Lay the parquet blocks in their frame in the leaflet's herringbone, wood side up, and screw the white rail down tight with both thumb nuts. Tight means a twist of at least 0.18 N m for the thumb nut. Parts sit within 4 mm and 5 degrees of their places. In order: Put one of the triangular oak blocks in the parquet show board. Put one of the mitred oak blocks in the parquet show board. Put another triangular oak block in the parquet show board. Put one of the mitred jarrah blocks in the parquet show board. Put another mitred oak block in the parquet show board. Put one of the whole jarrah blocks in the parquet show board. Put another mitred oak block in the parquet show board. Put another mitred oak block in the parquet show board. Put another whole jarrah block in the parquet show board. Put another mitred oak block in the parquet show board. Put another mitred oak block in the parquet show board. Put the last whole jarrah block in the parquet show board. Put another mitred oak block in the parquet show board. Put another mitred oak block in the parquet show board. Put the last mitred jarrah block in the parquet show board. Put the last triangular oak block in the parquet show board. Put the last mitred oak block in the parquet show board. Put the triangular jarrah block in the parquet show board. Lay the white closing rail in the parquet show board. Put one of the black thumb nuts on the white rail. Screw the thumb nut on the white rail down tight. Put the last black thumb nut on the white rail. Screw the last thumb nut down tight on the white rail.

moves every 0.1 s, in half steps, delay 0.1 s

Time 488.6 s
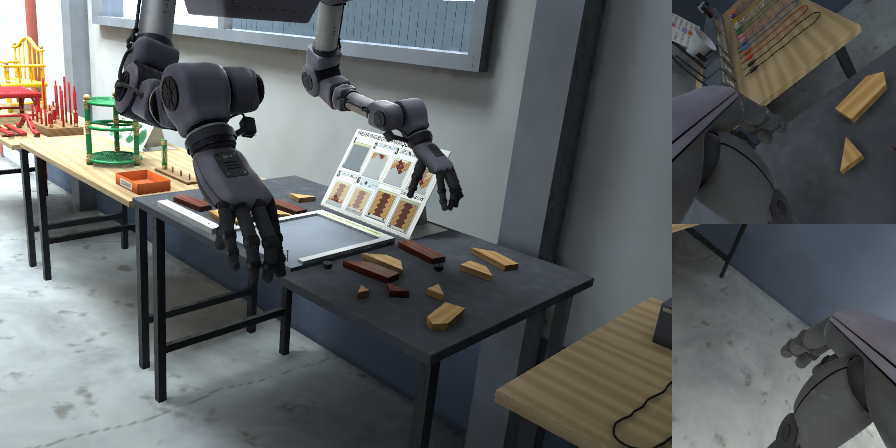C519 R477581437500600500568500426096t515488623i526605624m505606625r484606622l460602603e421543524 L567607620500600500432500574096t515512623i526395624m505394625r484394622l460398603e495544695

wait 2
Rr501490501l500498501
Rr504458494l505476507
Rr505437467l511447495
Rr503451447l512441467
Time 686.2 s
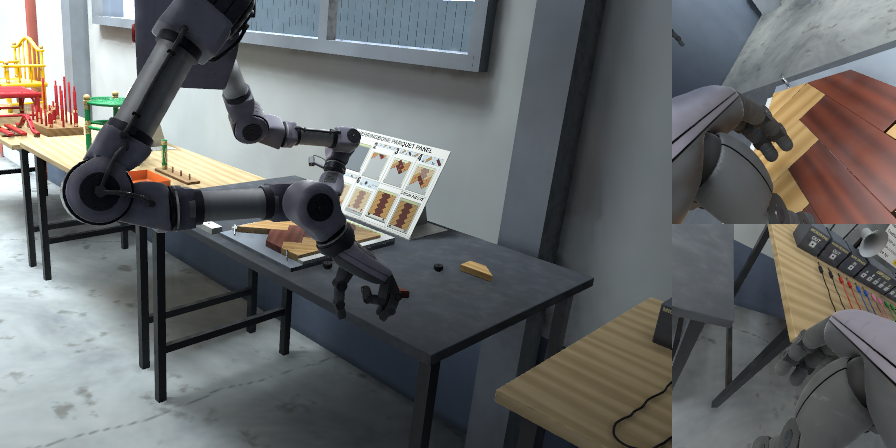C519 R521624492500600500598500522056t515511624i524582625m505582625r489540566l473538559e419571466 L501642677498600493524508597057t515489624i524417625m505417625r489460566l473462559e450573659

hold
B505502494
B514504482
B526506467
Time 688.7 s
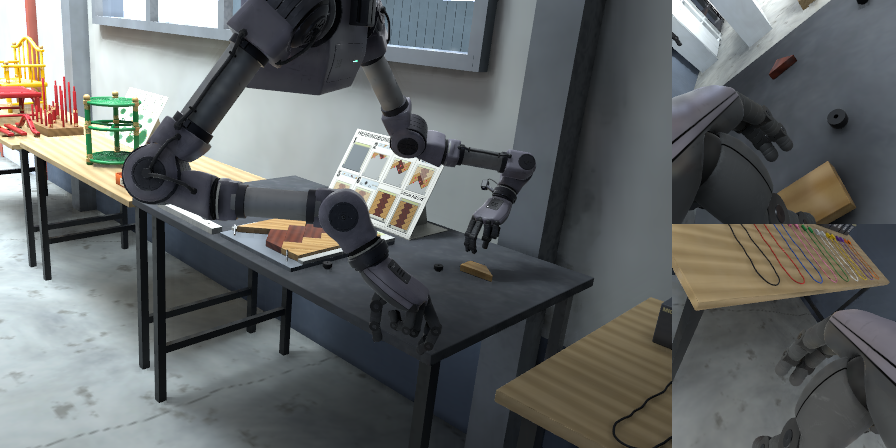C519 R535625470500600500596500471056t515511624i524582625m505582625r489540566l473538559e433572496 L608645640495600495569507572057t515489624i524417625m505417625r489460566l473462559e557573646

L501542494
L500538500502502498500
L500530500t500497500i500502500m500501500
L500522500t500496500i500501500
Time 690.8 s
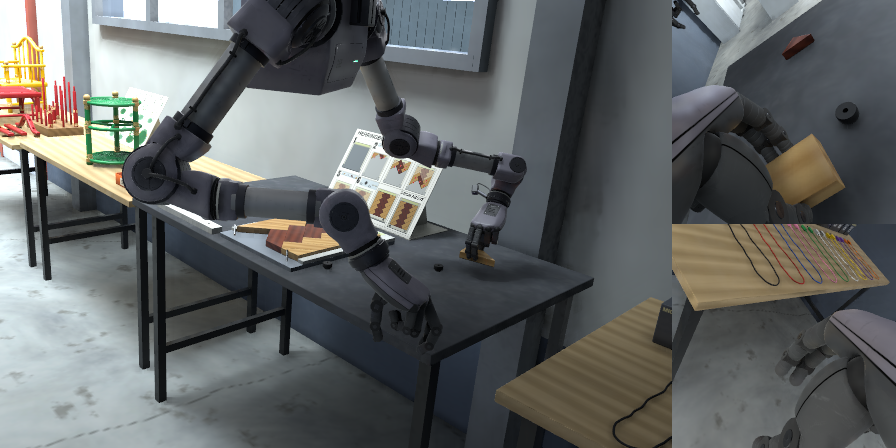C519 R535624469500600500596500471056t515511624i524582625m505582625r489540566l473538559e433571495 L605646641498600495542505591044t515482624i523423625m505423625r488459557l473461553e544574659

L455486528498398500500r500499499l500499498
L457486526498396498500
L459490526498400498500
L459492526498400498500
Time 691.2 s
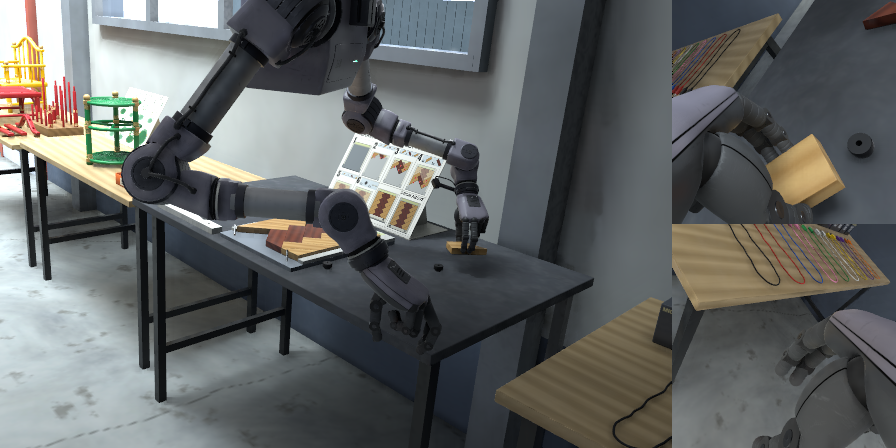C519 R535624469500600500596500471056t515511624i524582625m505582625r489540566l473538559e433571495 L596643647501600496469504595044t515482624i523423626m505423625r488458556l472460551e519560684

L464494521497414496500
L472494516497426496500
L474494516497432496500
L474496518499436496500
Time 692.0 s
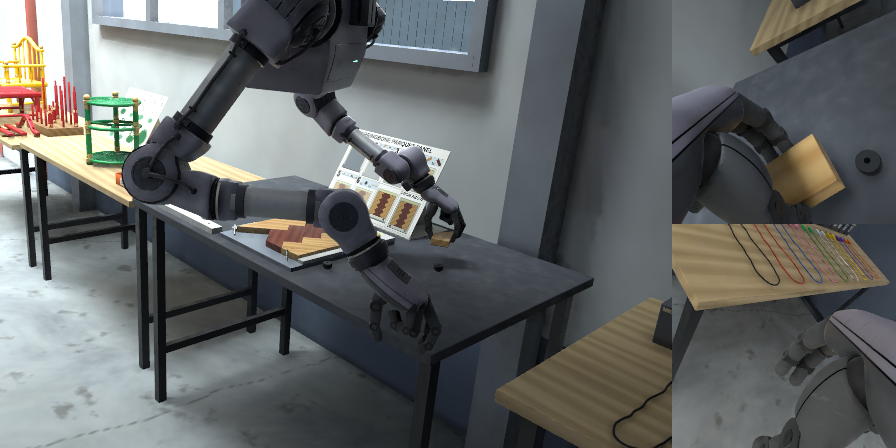C519 R535624469500600500596500471056t515511624i524582625m505582625r489540566l473538559e433571496 L584641654506600498402506518044t515482624i523423626m505423625r488458556l472460551e488557681

L465500523502412498500
L463500525502404498500
L461502527502400498500
L459504526502398500500
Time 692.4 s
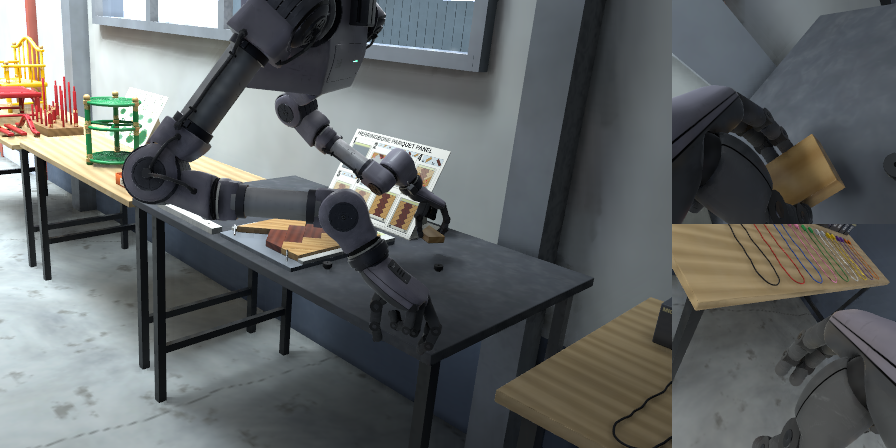C519 R535624469500600500596500471056t515511624i524582625m505582625r489540566l473538559e433571496 L576641660506600503413507452044t515482624i523423626m505423625r488458556l472460551e478565668

L463504523502404500500
L469504522502412500500
L472506520502428502500
L479504513502448502500
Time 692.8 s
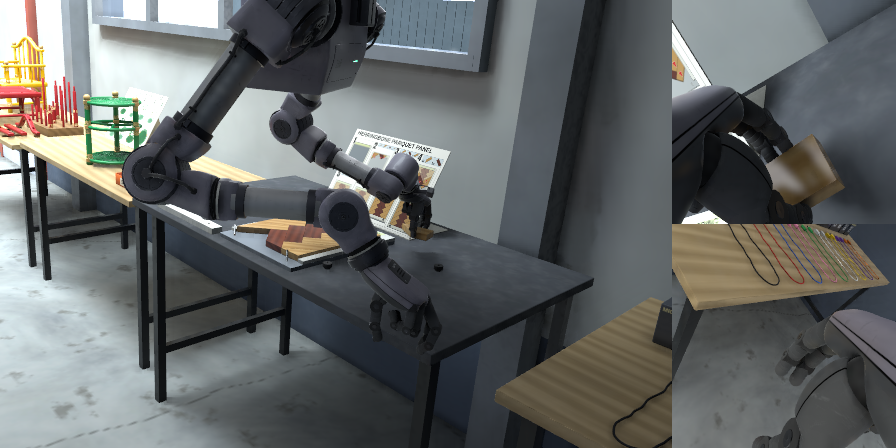C519 R535624469500600500596500471056t515511624i524582625m505582625r489540566l473538559e433571496 L569641664504600506458507410044t515482624i523423626m505423625r488458556l472460551e479573655

L487504508502468502500
hold
hold
hold
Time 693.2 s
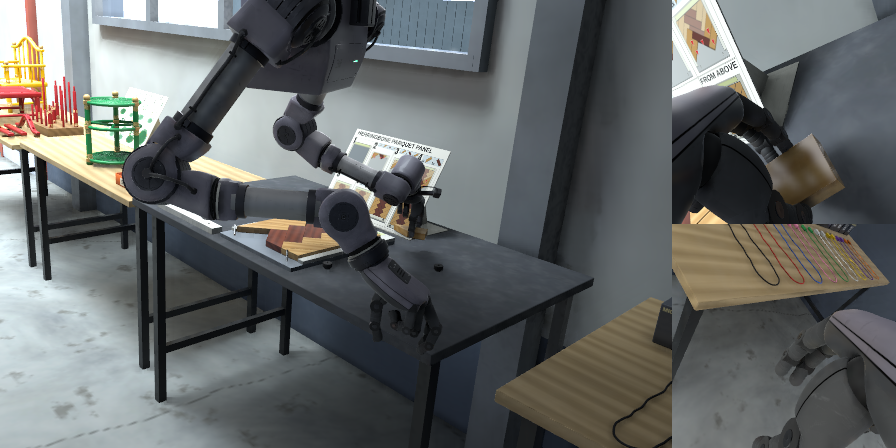C519 R535624469500600500596500471056t515511624i524582625m505582625r489540566l473538559e433571496 L567642665502600507471507405044t515482624i523423626m505423625r488458556l472460551e481575653

hold
hold
L498500500
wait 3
B498499501
B491497504
B481494508
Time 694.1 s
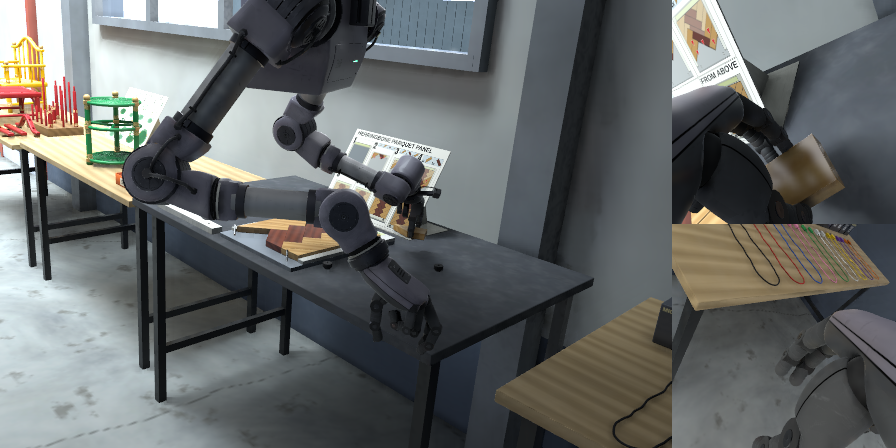C519 R535624469500600500596500471056t515511624i524582625m505582625r489540566l473538559e432571495 L566642665502600507471507405044t515482624i523423626m505423625r488458556l472460551e478575653

B471491512
B462487516
B454484520
B447482524
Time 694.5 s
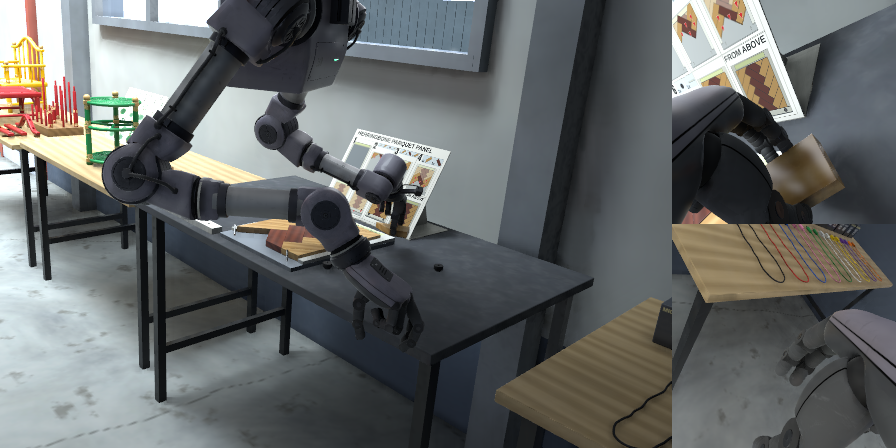C519 R525624471500600500597500475056t515511624i524582625m505582625r489540566l473538559e419572492 L549642668502600507475507404044t515482624i523423626m505423625r488458556l472460551e458575652

B442480526
B438478527
B436478528
B435477528
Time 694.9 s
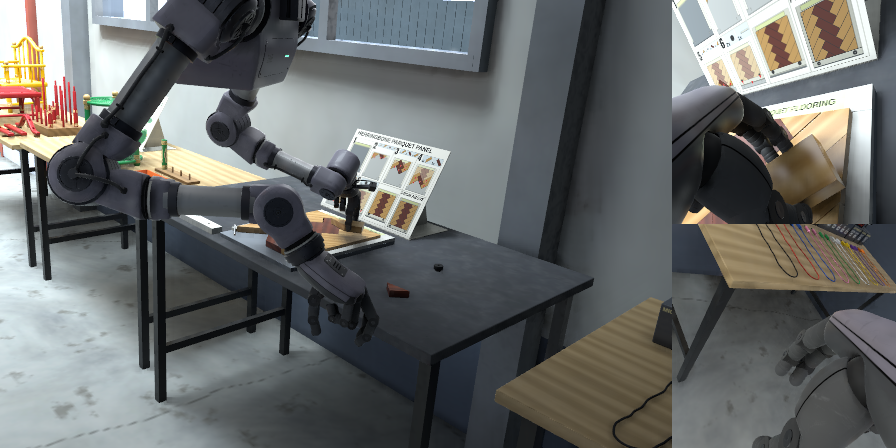C519 R505624472500600500599500483056t515511624i524582625m505582625r489540566l473538559e398572485 L514642671501600507482507402044t515482624i523423626m505423625r488458556l472460551e424575648

B439478527
B442480526
B445481524
B451484521
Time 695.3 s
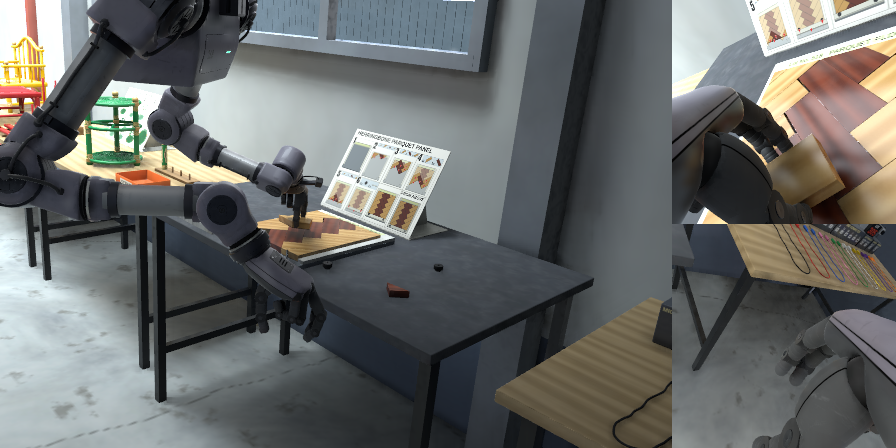C519 R485624472500600500600500491056t515511624i524582625m505582625r489540566l473538559e378572477 L477642671501600507490507401044t515482624i523423626m505423625r488458556l472460551e391575641

B459486518
B469489514
B479493509
B489496505
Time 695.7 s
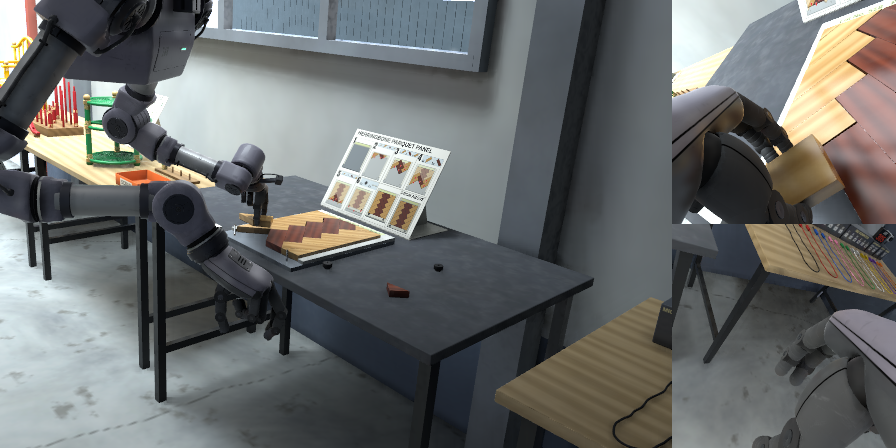C519 R472625471500600500600500496056t515511624i524582625m505582625r489540566l473538559e367571471 L454642669500600507495507400044t515482624i523423626m505423625r488458556l472460551e373575636

hold
hold
hold
hold
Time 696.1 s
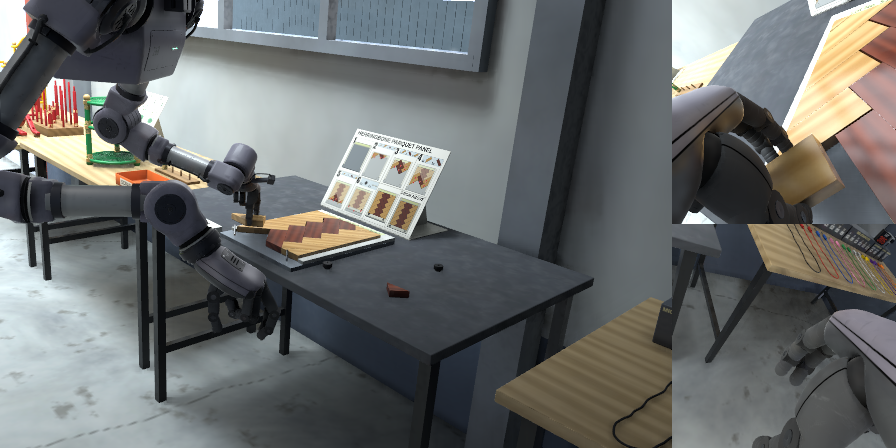C519 R472624471500600500600500496056t515511624i524582625m505582625r489540566l473538559e366571471 L453642669500600507496507400044t515482624i523423626m505423625r488458556l472460551e372575635

hold
hold
hold
L508512501
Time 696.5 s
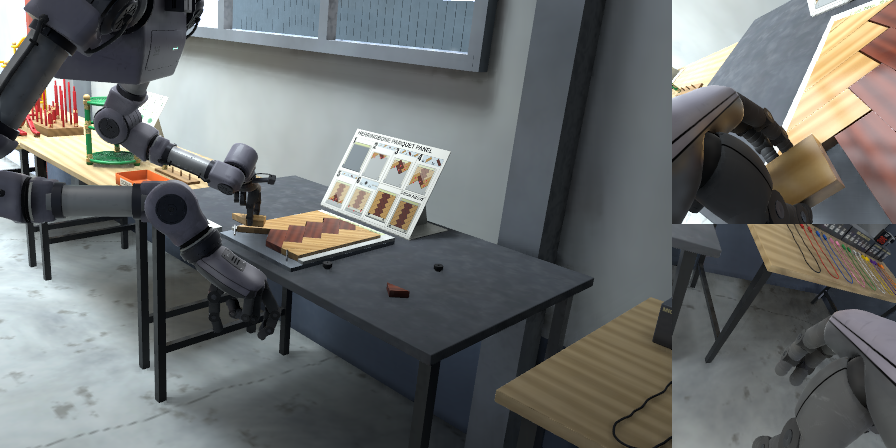C519 R471624471500600500600500496056t515511624i524582625m505582625r489540566l473538559e366571471 L453642669500600507496507400044t515482624i523423626m505423625r488458556l472460551e372575635

L514522502500498500500
L514526500
L508524499
L502530500
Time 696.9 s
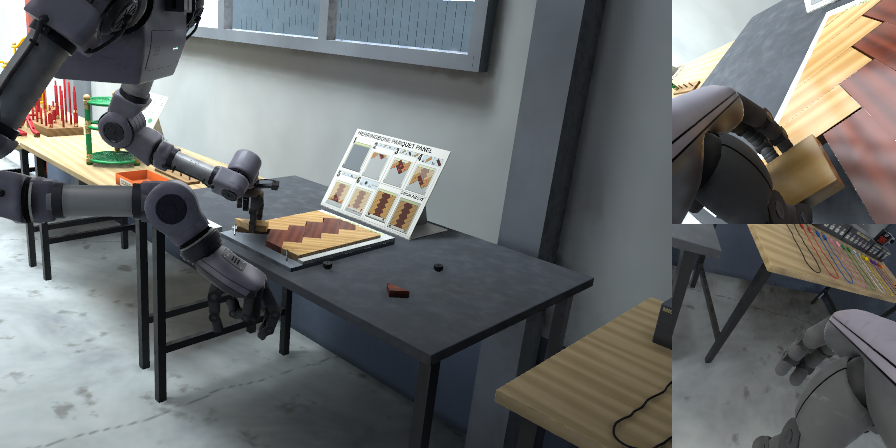C519 R471624471500600500600500496056t515511624i524582625m505582625r489540566l473538559e366571471 L455647669500600507497507400044t515482624i523423626m505423625r488458556l472460551e376577633

L502534498t502486498i500508499m500507499r500499500
L499528496t500495500i500503500m500502500
L501518496t500501500i500499500m500499500r500501500
Lr500501500
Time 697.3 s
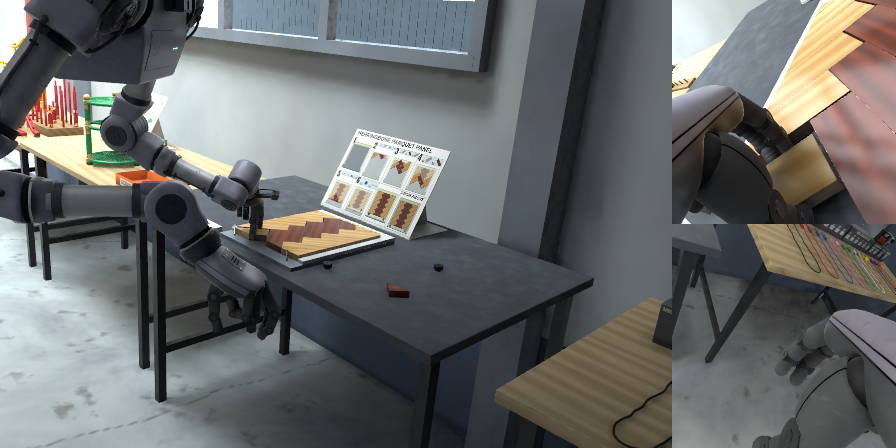C519 R471624471500600500600500496056t515511624i524582625m505582625r489540566l473538559e366571471 L455653668500600507497507400047t515484625i523422626m505422626r488458556l472460551e377579631

L500502500502500500500i500499500m500499500
L497496496514500498500t500501500i500499500m500499500
L497492494528500498500t500502500i500497500m500497500
L499492492532500500500t500504500i500496500m500496500
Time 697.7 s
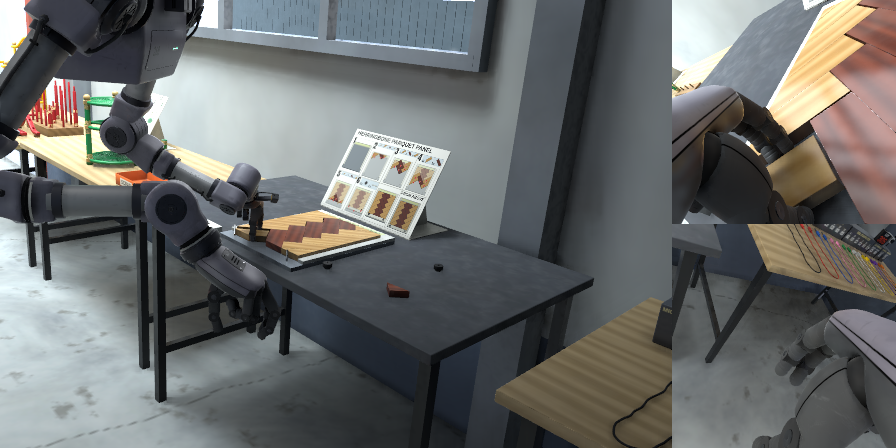C519 R471625471500600500600500496056t515511624i524582625m505582625r489540566l473538559e366572471 L455652668501598518497518402050t515485625i523420626m505420626r488458556l472460551e378580626

L502494498528500500500t500504500i500497500m500498500r500500502l500501502
L501496510518500500500i500499500r500501505l500501504
L501498520t500501500r500502506l500501504
L499498526r500501506l500501505
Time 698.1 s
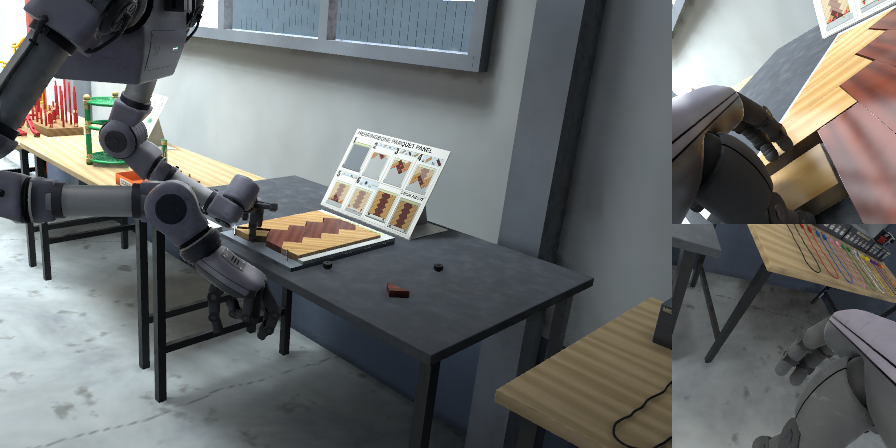C519 R471624471500600500600500496056t515511624i524582625m505582625r489540566l473538559e366571471 L455651670501595531497531405056t515489625i524417626m505418626r489460561l473461554e379581624

L501500522
L500500516
L501500510l500500501
hold
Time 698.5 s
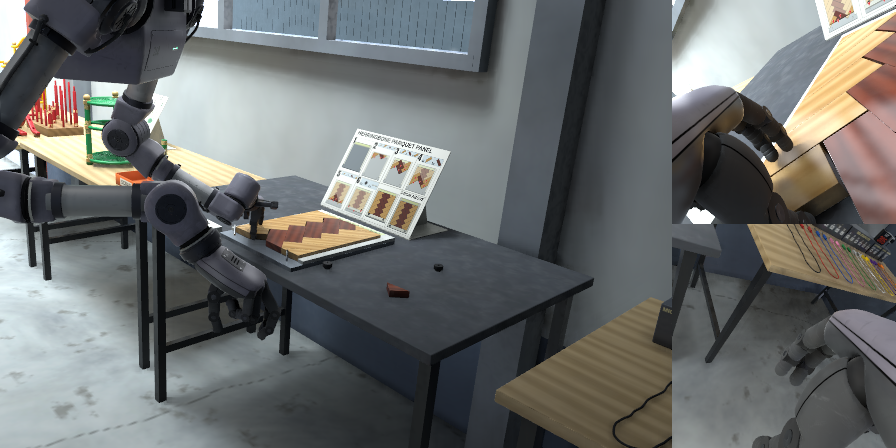C519 R471624471500600500600500496056t515511624i524582625m505582625r489540566l473538559e366571471 L455651674501595531497531405057t515489625i524417626m505418626r489460564l473462558e379581627

hold
L500500500
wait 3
Lt500499500
L502500502
hold
hold
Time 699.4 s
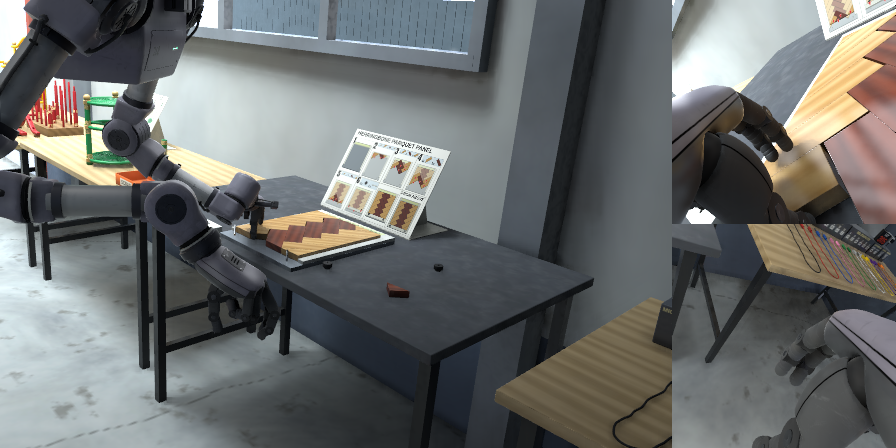C519 R471624471500600500600500496056t515511624i524582625m505582625r489540566l473538559e366571471 L456651674501595531497531405057t515489625i524417626m505418626r489460564l473462558e380581627

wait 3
Lt501498500
hold
hold
L500490498t501498499
L499478496498500500500
L500460498488500500500
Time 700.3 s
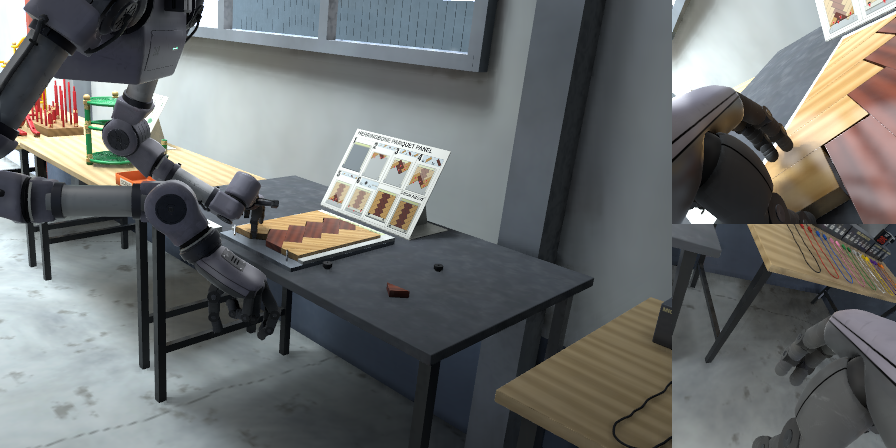C519 R471624471500600500600500496056t515511624i524582625m505582625r489540566l473538559e366571471 L455649674501595530497530405055t516487624i524417626m505418626r489460564l473462558e379580628

L501448496480504501500t500498501i500501500m500502500r500500502l500500501
L511460489484524502500t499495501i500505500m500506500
L525480479492550501500
L536490469496574501500i500505500
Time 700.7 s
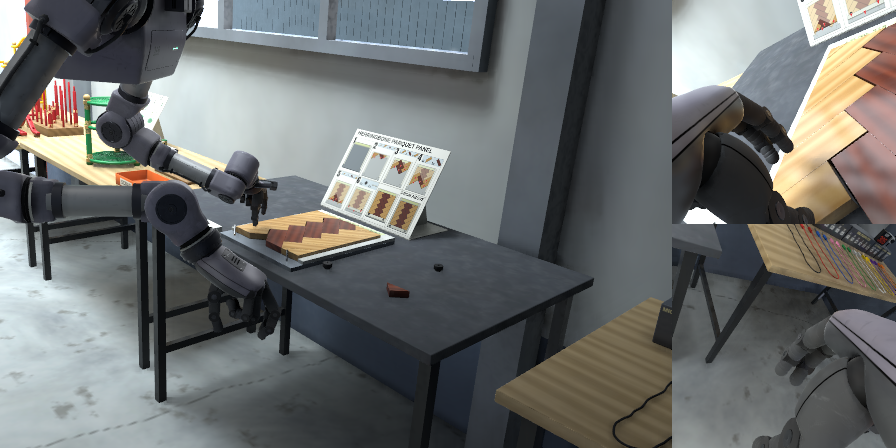C519 R471624471500600500600500496056t515511624i524582625m505582625r489540566l473538559e366571471 L458641671504598519478520404046t515483625i523421626m505422626r489460566l473462559e372576633

L546488466498590500500t500495499m500503499r500500499
L552488465498600500500t500500499m500501500r500501500
L552490463496600501500t500501500r500501500
L549492461496598503500m500499500r500500501
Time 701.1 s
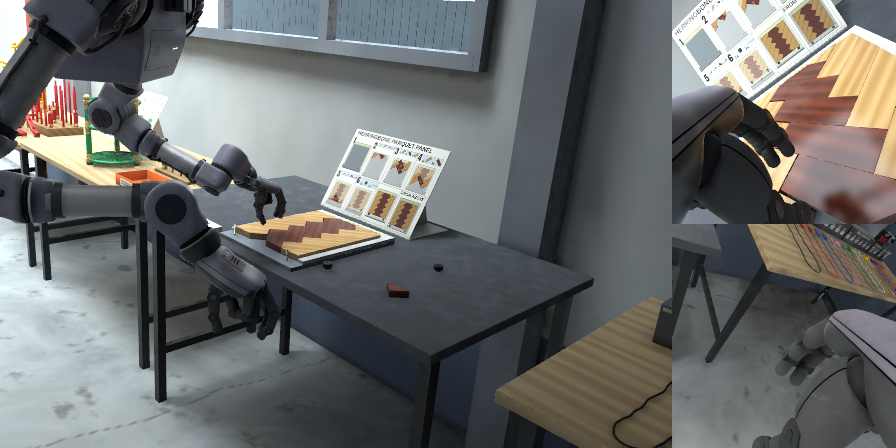C519 R471624471500600500600500496056t515511624i524582625m505582625r489540566l473538559e366571471 L469639663513598511422518440043t515482624i523424626m505424626r489461566l473462559e367568644

L550492463496596503500r500499500
L548494467498588502500
L543496472498578502500
L539498475498570502500
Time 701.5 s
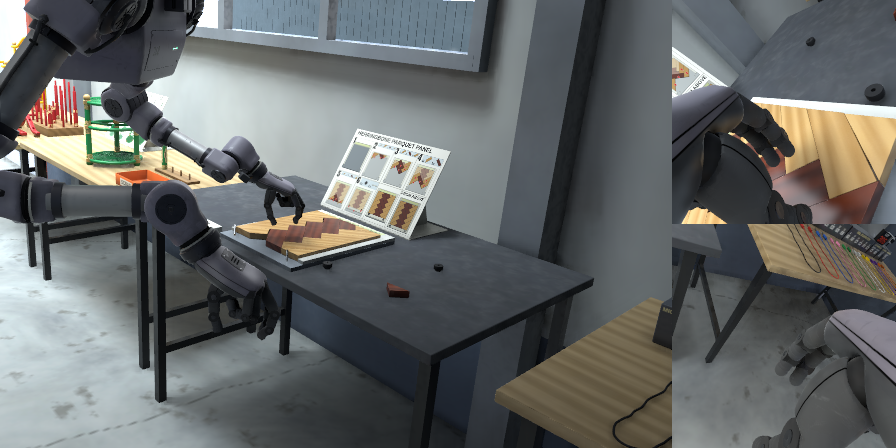C519 R471624471500600500600500496056t515511624i524582625m505582625r489540566l473538559e366571471 L479638655515599501401515499044t515482624i523424626m505424625r489460566l473462559e372563658

L539498475498570502500
L541500474500572502500
L541500472501574504500
L544502468501580504500
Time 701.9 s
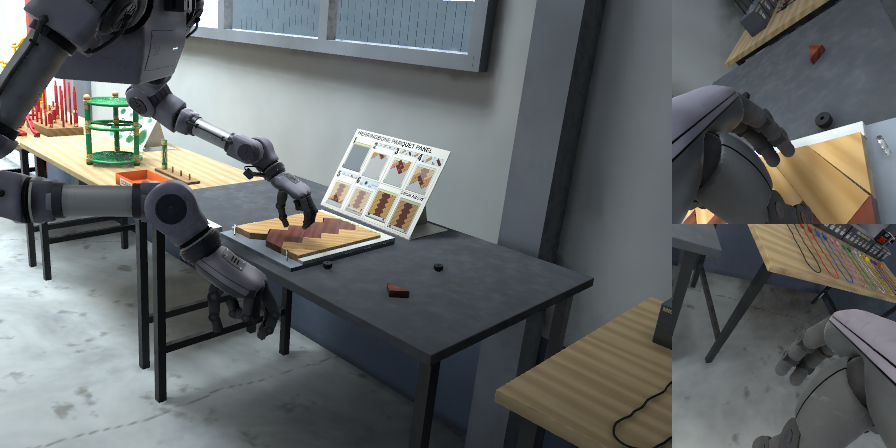C519 R471625471500600500600500496056t515511624i524582625m505582625r489540566l473538559e366572471 L487638649512599495414513550044t515482624i523424626m505424625r489460566l473462559e387562669

L550502465501588504500
L556502462501596504500
L559502460501600504500
L559506458503602504500
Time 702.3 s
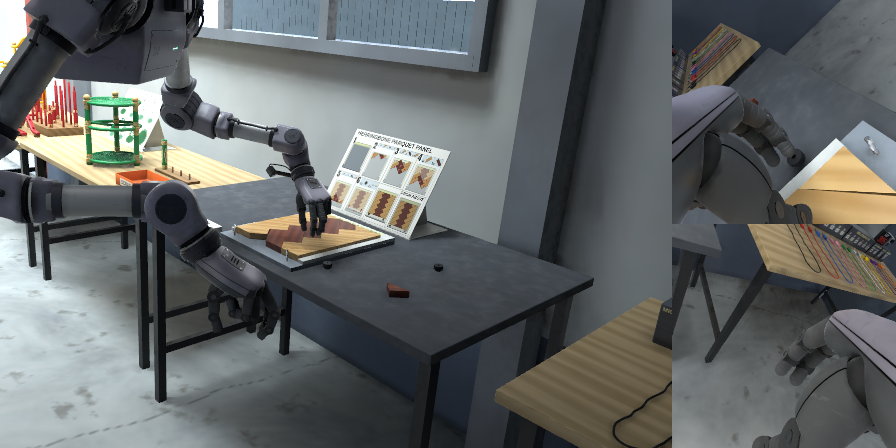C519 R471625471500600500600500496056t515511624i524582625m505582625r489540566l473538559e366572471 L497639641505600491465510593044t515482624i523424626m505424625r489460566l473462559e412572663

L555508458504598501500
L551508461504592501500
L542508466504578503500
L531504474503556504500
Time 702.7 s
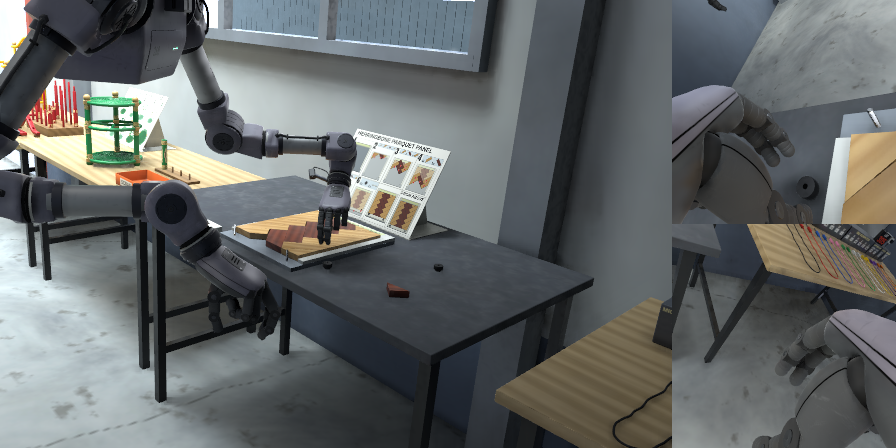C519 R472624471500600499600500496056t515511624i524582625m505582625r489540566l473538559e366572471 L508641634500600492530507595044t515482624i523424626m505424625r489460566l473462559e443578641

L520502481503538504500
L509502493502520502500
hold
hold
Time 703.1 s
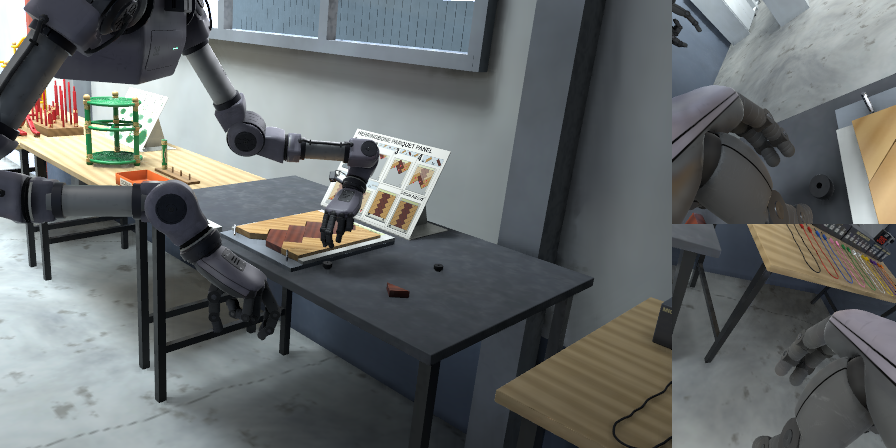C519 R471624471500600500600500496056t515511624i524582625m505582625r489540566l473538559e366572471 L510641631497600493546507588044t515482624i523424626m505424625r489460566l473462559e452576635

hold
B501500499
B507499490
B516497473
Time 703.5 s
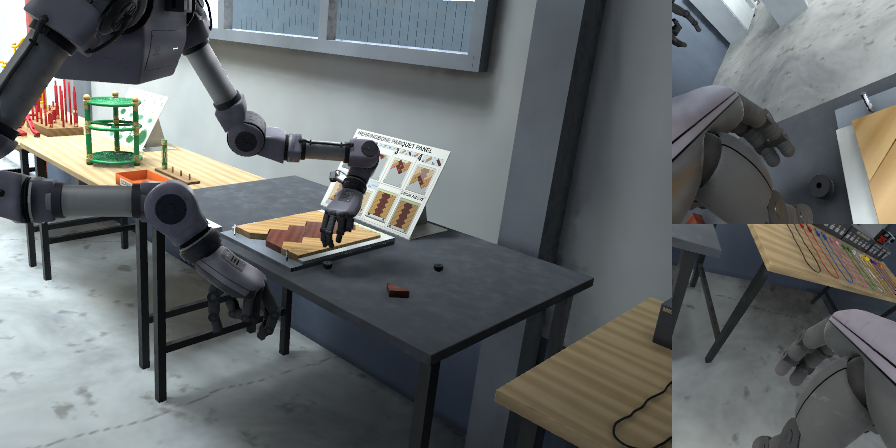C519 R471625471500600500600500495056t515511624i524582625m505582625r489540566l473538559e366571471 L512642630497600493547507588044t515482624i523424626m505424625r489460566l473462559e453577634

B526495456
B535494442
B537493439
B535493441
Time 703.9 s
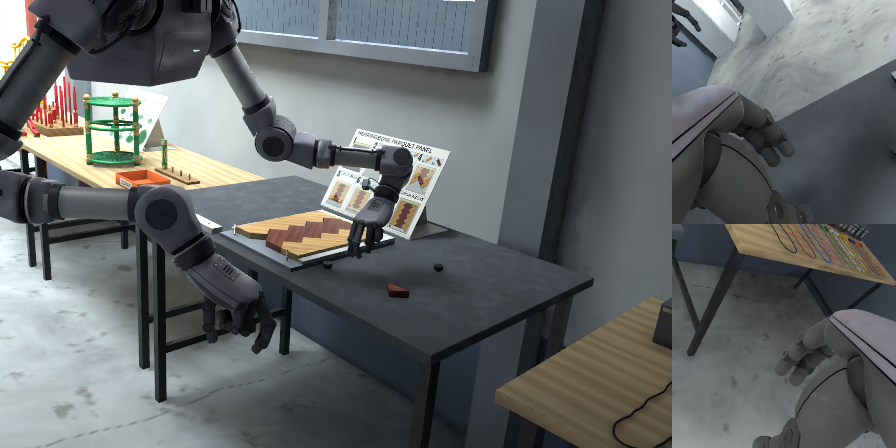C519 R471624457500600500598500480056t515511624i524582625m505582625r489540566l473538559e366571474 L535641609496600494560507580044t515482624i523424626m505424625r489460566l473462559e478576622

B529494451
B520497467
B508499486
hold
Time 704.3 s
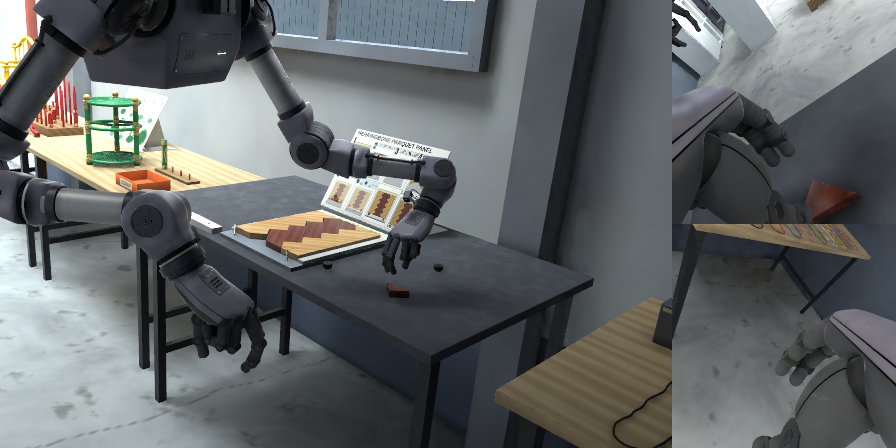C519 R469624448500600500595500470056t515511624i524582625m505582625r489540566l473538559e367571476 L550641592496600495568507573044t515482624i523424626m505424625r489460566l473462559e494576611

hold
hold
hold
hold
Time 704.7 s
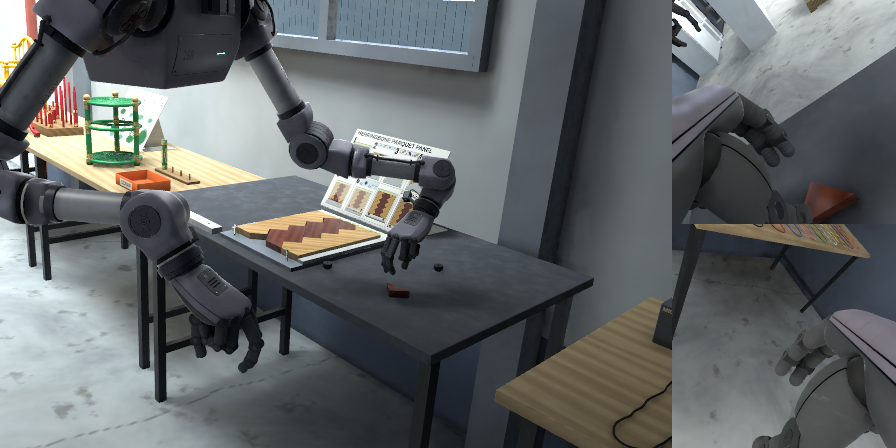C519 R469624449500600500595500470056t515511624i524582625m505582625r489540566l473538559e367571476 L549641593496600494568507573044t515482624i523424626m505424625r489460566l473462559e493576612

hold
L500524500
L500548500
L500550498502500500500
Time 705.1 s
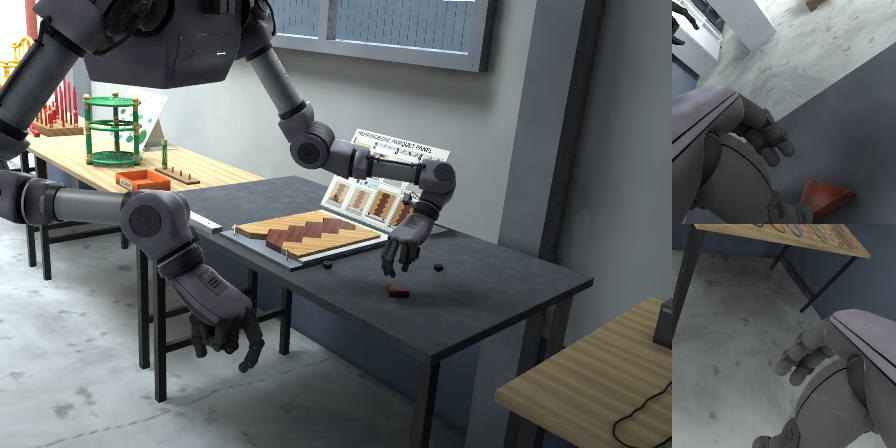C519 R469624449500600500595500470056t515511624i524582625m505582625r489540566l473538559e367572476 L548647593495600494568508573044t515482624i523424626m505424625r489460566l473462559e495576610

L500540500502500500500
L500534500
L500528500t500498500i500503500m500502500
L500518500i500502500m500501500
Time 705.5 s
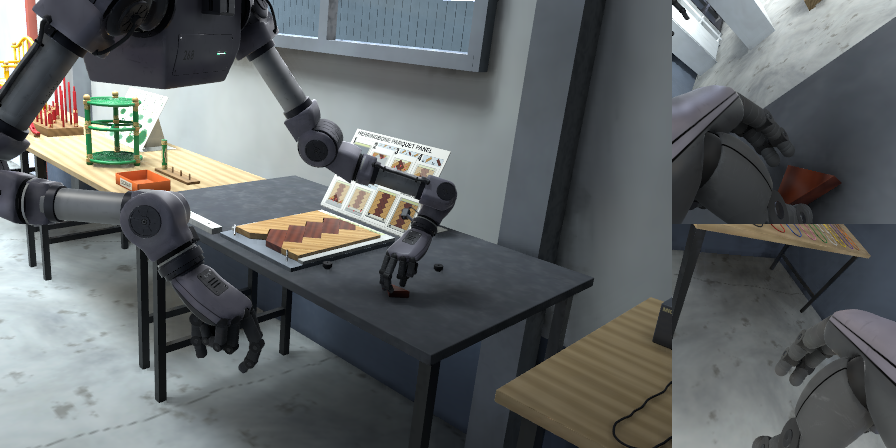C519 R469624449500600500595500470056t515511624i524582625m505582625r489540566l473538559e367571476 L548654592495600495568507573043t515482624i523425626m505424625r489460566l473462559e499573606

L500512500t501492499i500504499m500503499r500500498l500500499
L500506500t500497500i500503500m500502500r500501500l500500501
Lt500496500i500505500m500505500r500500501l500500501
Lt500497500i500504500m500508500r500500501
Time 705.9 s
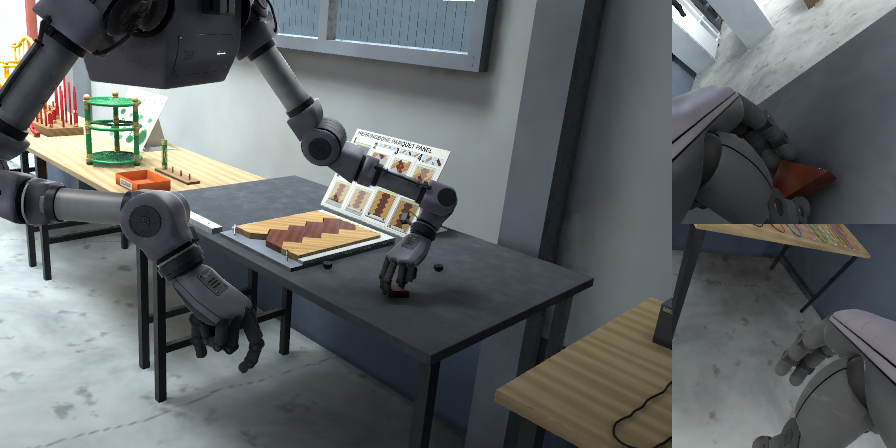C519 R469624449500600500595500470056t515511624i524582625m505582625r489540566l473538559e367571476 L548656592495600495568507573034t515477624i523429625m505428625r489460566l473462560e500573605

Li499505500m500504500
Lt500496500i500505500m500504500
Li500505500m500504500
Lt500497499i500502499m500501499l500500499
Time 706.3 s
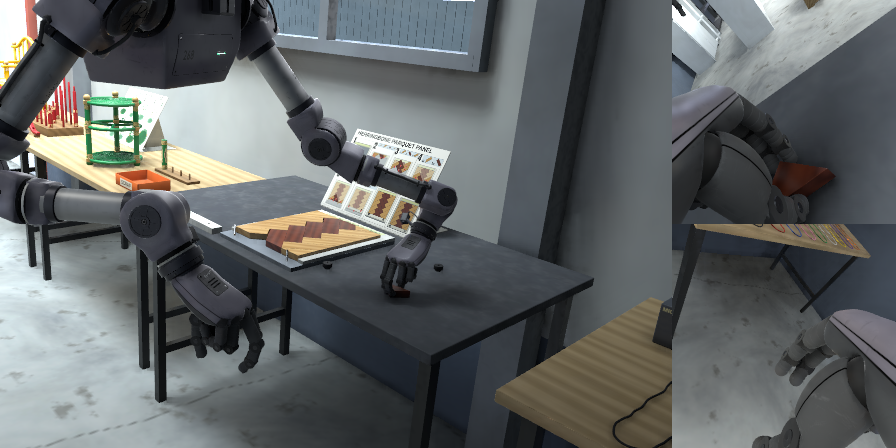C519 R469624449500600500595500470056t515511624i524582625m505582625r489540566l473538559e367571476 L548656592495600495568507573026t515475624i522434626m505434625r489460566l473462560e500573605

Lt501491498i500504499m500503499r500500497l500500497
Lt501487496i500505498m500504498
Lt501488497r500500497l500500498
L502492500i499507498m500506498r500500497l500500498
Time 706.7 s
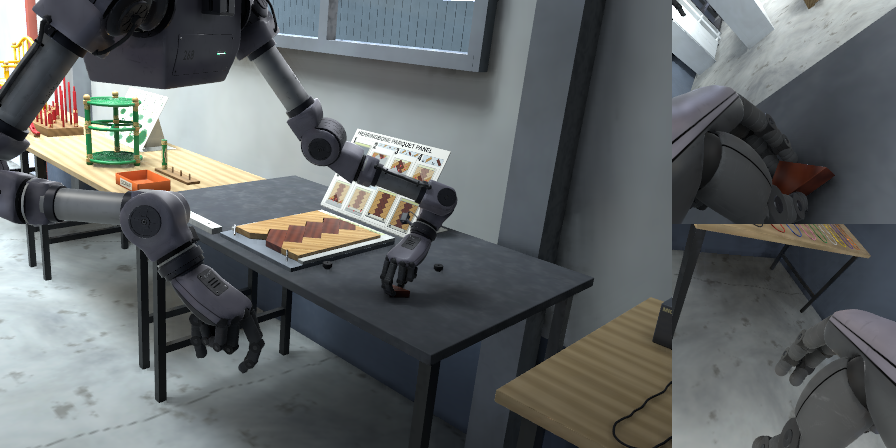C519 R469624449500600500595500470056t515511624i524582625m505582625r489540566l473538559e367571476 L548656592495600495568507573024t515472624i522433625m505434625r489460563l473462557e500573605

L500478500i499508498r500500497l500500498
L500460502r500500497l500500498
L498452502500496500500t501488497r500499497l500500498
L502466498500474500500t501486496i499508498m500506498l500499498
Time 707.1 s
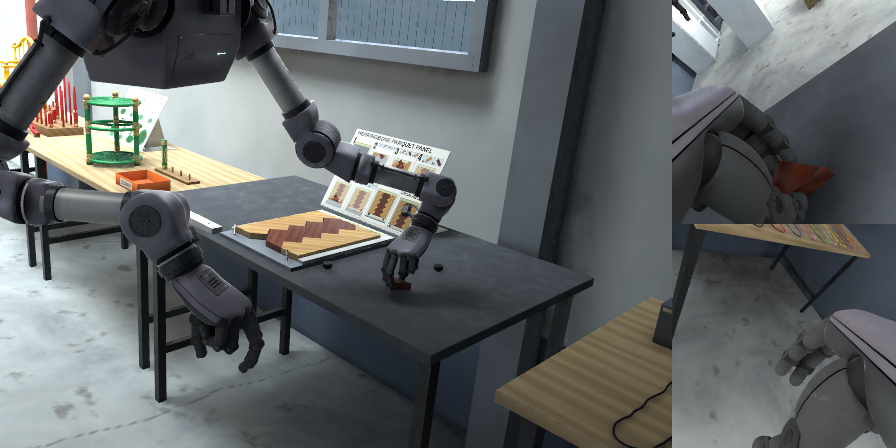C519 R469624449500600500595500470056t515511624i524582625m505582625r489540566l473538559e367571476 L549648593496600495567506574024t515473624i522434625m505434624r489459559l473462554e495576609

L503484496500448500500t502484496i499509498m500507498r500499498l500499498
L503492496500422500500t502483496m500508498r500499498l500499498
L503492496498406500500l500499498
L505492493498398500500t502483495i499510497m500508497r500499499
